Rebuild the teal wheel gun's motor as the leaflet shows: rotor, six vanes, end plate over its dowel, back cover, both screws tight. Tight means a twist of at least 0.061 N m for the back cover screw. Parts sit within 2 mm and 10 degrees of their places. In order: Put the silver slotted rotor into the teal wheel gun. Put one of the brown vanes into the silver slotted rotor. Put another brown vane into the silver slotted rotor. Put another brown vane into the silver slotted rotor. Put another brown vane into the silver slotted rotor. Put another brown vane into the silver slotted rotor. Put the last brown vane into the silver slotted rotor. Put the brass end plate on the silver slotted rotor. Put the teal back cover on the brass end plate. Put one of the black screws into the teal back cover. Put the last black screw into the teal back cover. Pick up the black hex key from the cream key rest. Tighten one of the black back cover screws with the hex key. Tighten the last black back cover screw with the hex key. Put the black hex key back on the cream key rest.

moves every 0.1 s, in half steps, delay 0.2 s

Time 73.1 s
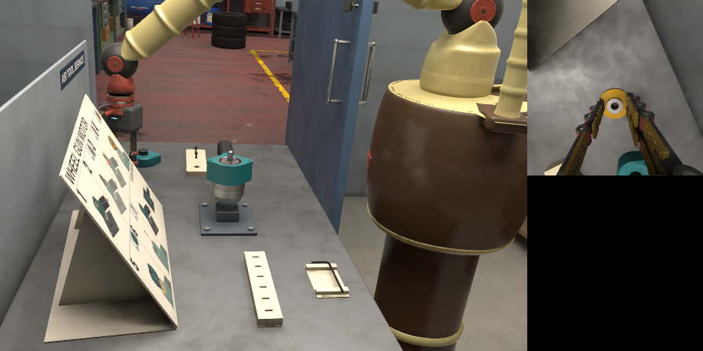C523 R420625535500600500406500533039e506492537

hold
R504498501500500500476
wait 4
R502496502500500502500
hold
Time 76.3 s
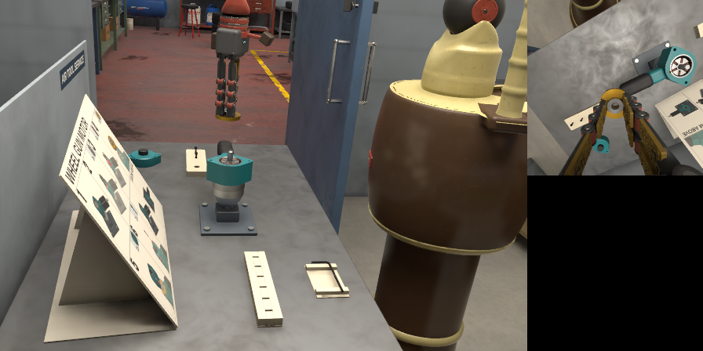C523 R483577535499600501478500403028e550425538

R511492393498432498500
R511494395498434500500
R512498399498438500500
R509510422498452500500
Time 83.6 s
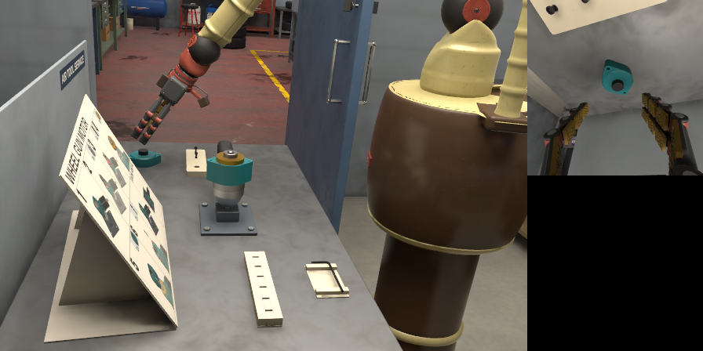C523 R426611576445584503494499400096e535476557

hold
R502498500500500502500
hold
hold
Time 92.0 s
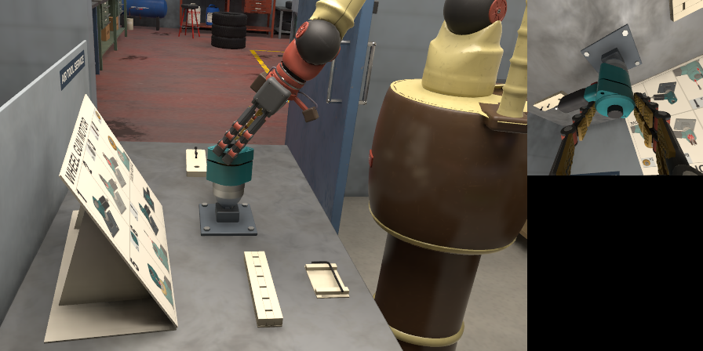C523 R487588497447583516470499404069e580446518

R502496502e494500499
hold
hold
hold
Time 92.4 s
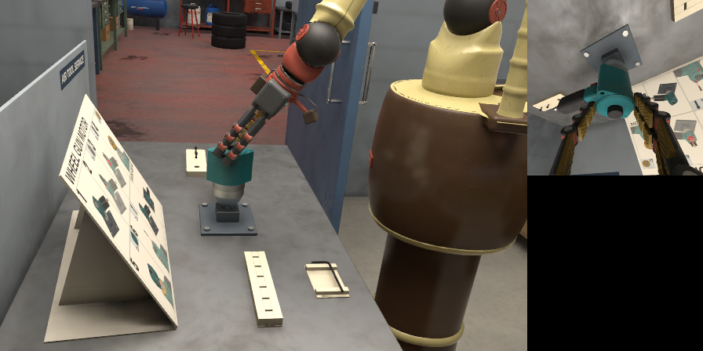C523 R487588497447583516470499404069e580447518

hold
hold
R502496502498500500515
hold
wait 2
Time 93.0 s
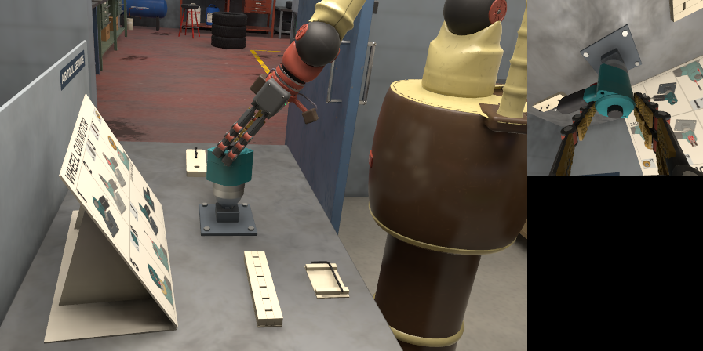C523 R487588497447583515470499405070e580447518

hold
hold
R505486503
R505466503
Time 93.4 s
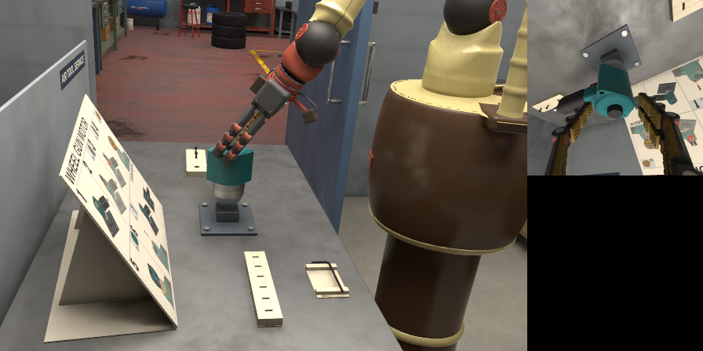C523 R487588497447583515470499404084e580447518

R492452515500498498460
R473452538499496494460
R454466561498494488460
R442484577500492484500
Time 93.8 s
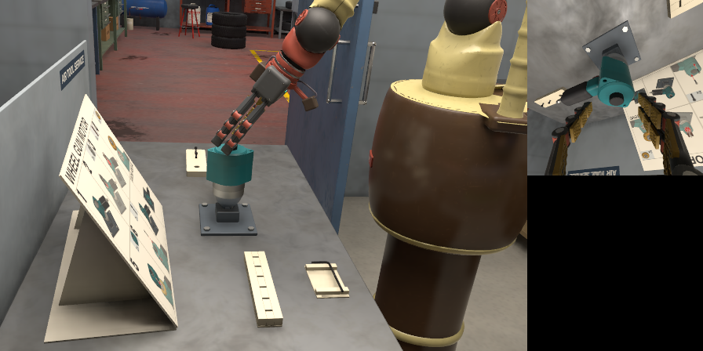C523 R486581499448584514472499404084e582442520

R435496584499492482500
R437500586499492482460
R443502585500492484460e416492532
R450506588500492486460
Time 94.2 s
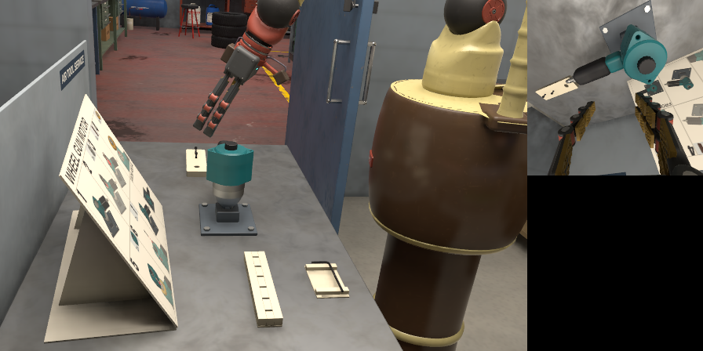C523 R471579518460591509478500402065e561431526

R458510591500490484462e429516544
R465524594499490482500
R471534595498490484500
R481544596498490484500
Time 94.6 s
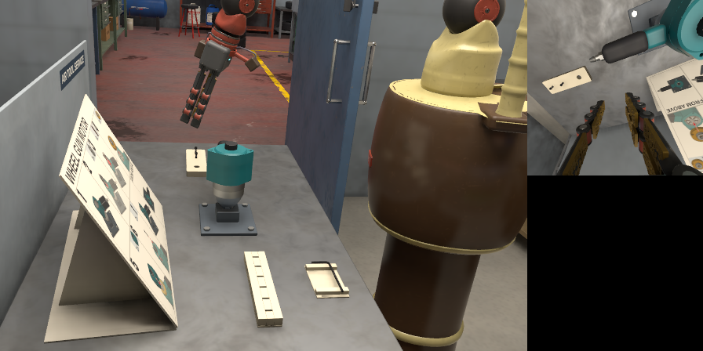C523 R461583537472596506485502401029e547433536

R489546594499490482500
R495550594499490482500
R499554593500492484500
R501556595500492484500
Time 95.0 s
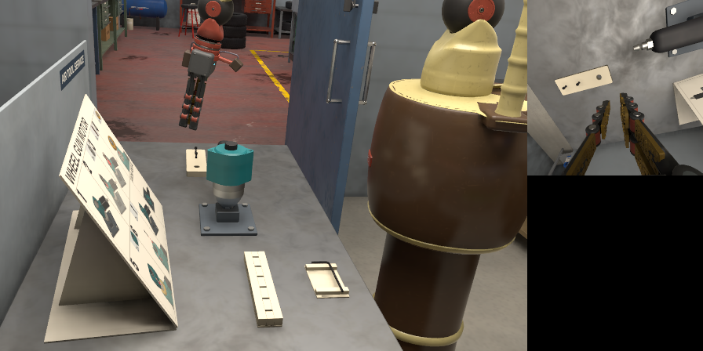C523 R458595558485599502493501400018e535443548

R502556589500490484500
R501554577500492486500
R502552558501494490500
R502546532
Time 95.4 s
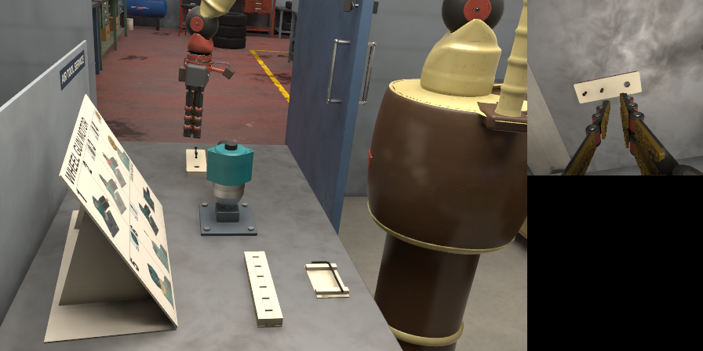C523 R458606574496600500499500400018e528453558

R502532512502500500500
R502514500
R502500498
hold
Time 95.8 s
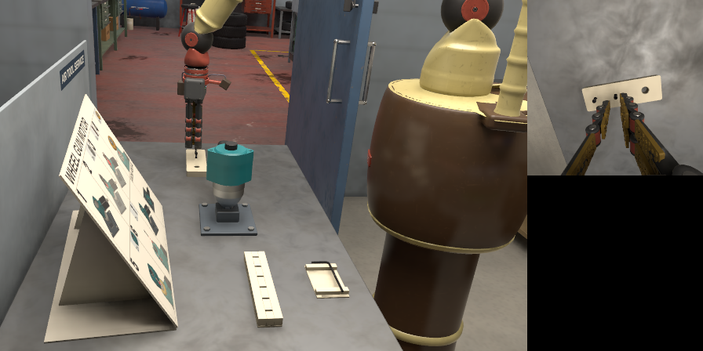C523 R458616581500600500500500400018e523463563

R502496500500500500500
hold
hold
hold
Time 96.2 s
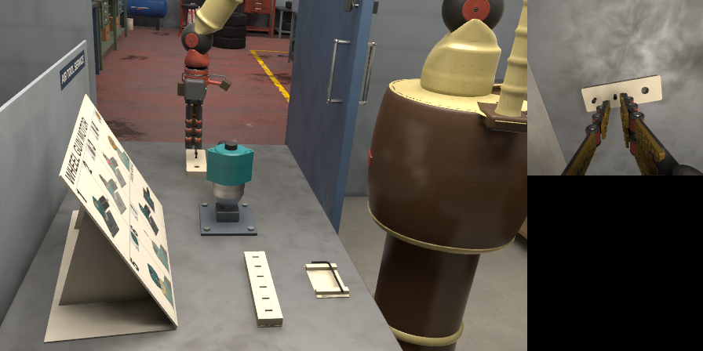C523 R458615580500600500500500400018e523463563

R502510500
R504522499
R504526499
R500518500
hold
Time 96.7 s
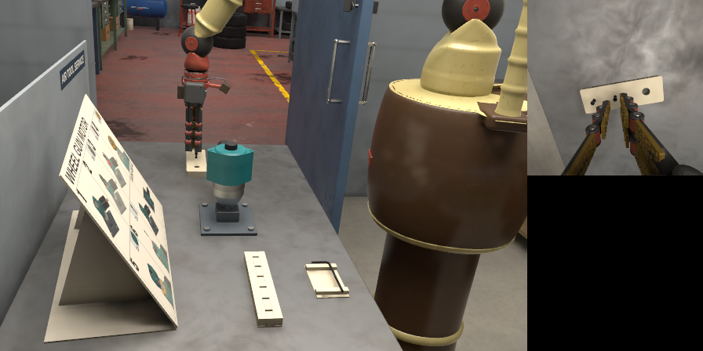C523 R458618580500600500500500400018e522465563

R504500499
hold
R504498499500500500482
hold
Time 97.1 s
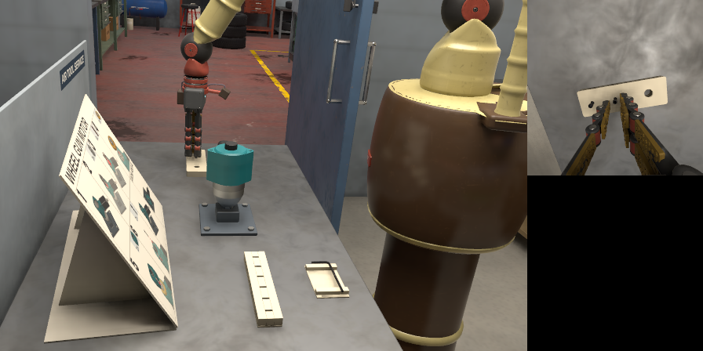C523 R458621580500600500500500400018e522467563

hold
hold
hold
hold
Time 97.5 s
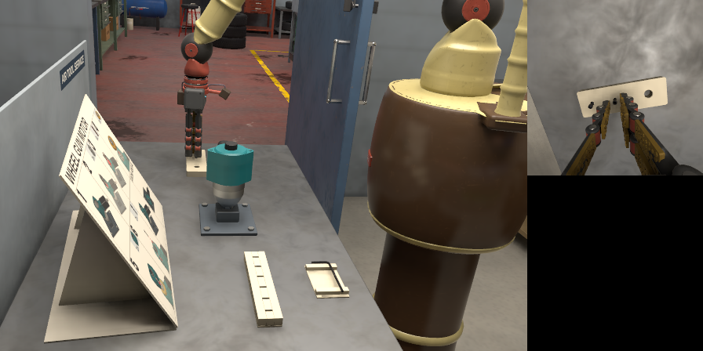C523 R458621580500600500500500400018e521468563

hold
hold
hold
hold
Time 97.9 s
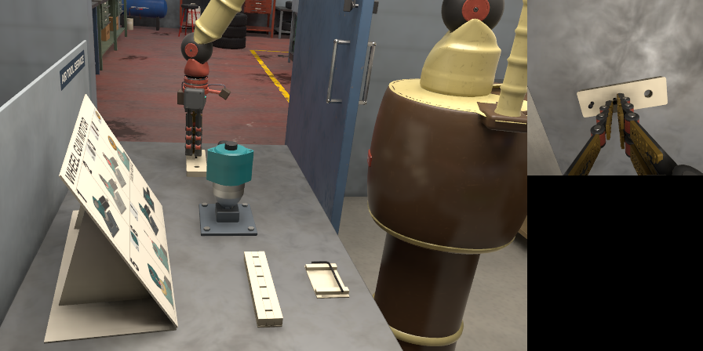C523 R458621580500600500500500400007e522467563

R502492500
R502476500
R504458497
R508438485
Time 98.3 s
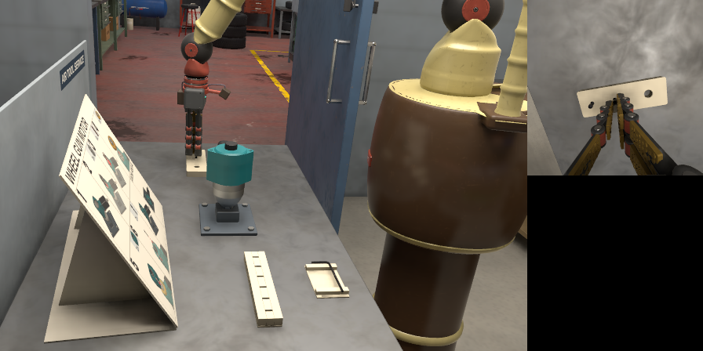C523 R458621580500600500500500400006e522466563

R509428466
R514428441
R517436421
R518442413
